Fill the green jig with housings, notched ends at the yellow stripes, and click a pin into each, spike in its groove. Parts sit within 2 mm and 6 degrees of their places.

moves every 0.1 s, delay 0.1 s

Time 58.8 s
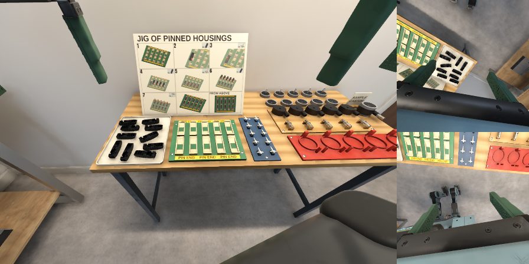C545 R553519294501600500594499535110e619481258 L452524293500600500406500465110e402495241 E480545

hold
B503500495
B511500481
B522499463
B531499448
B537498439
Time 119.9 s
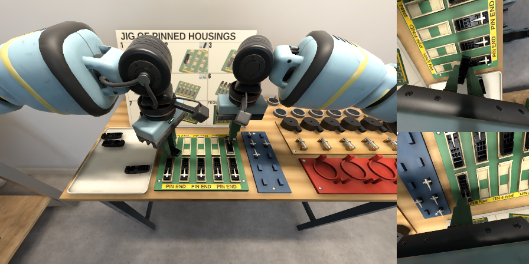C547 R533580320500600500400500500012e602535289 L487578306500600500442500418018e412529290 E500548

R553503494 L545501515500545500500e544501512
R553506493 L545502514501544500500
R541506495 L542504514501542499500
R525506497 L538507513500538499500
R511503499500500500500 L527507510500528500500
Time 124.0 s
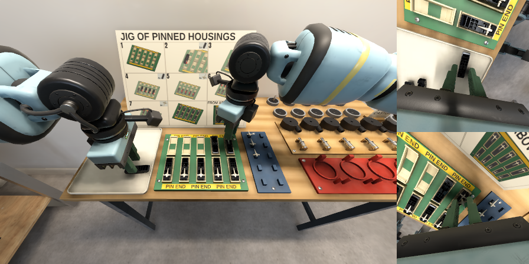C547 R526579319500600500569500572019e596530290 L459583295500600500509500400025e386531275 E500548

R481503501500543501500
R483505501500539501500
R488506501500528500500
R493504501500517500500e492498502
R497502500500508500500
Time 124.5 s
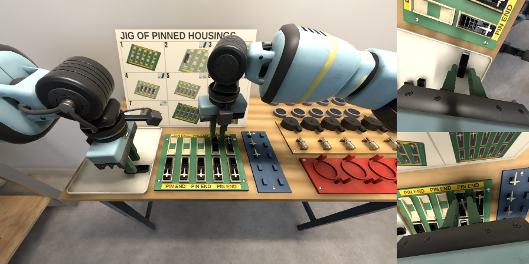C547 R516581320500600500600500506019e587529293 L460583294500600500509500400025e386531275 E500548

hold
R500501500
hold
R500501500 L500501500
R500503499500501500500 L500506500
R499506499 L500513500500499500500
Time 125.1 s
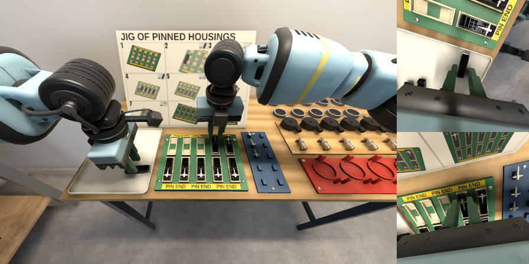C547 R516582320500600500600500501019e587530293 L460584295500600500509500400025e386532275 E500548

R499507500 L500514500
R500506500 L500511501
L500506500
R500501500500501500506 L500502500500500500489
R500501500
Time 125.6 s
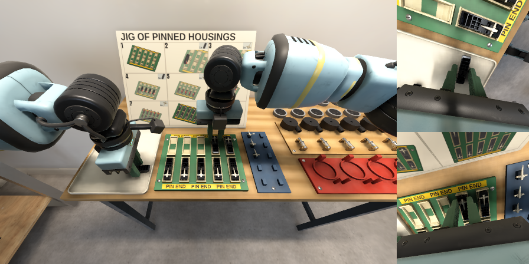C547 R515585320500600500600500500019e587531294 L460589295500600500509500400025e386534275 E500548

hold
hold
R500499500 L500498500
R500496500 L500491500500500500495
R500493500500500500475 L500483500
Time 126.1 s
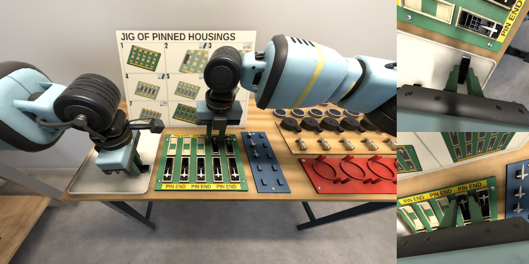C547 R515584320500600500600500500025e587531293 L459587295500600500509500400018e386534275 E500548

L502478501500503500500
L504477501500508500500
L506484503500515500500e507491505
R500501500 L508494504500521500500e508495506
R500504500 L510499505500524500500e510499507
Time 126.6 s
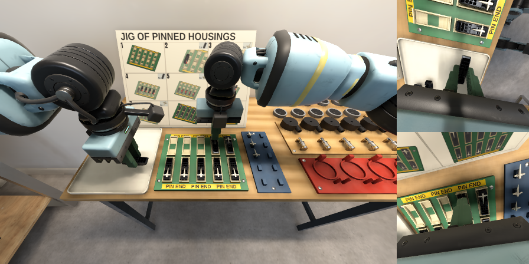C547 R515583320500600500600500500000e587530293 L461578295500600500494500400018e387529276 E500548

R500507500 L511500505500526500500e511501508
R500509500 L511501505500526500500e511502508
R500510500 L511501505500527500500
L510500506500527500500
L511500506500526500500
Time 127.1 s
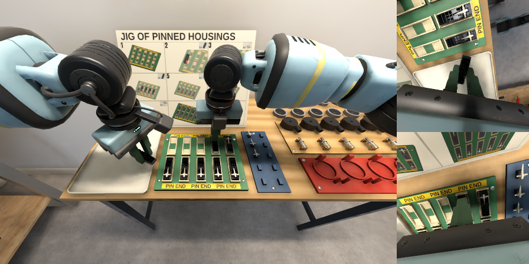C547 R515584320500600501600500500000e587531294 L467578298499600500447500415018e393530280 E500548

R500504500 L511501506500526500500
R501497500 L512501506500526500500
R505489500 L517500508500527499500e517499509
R512483499501500500525 L524500511500527500500
R529488496e526491490 L537500516500526500500
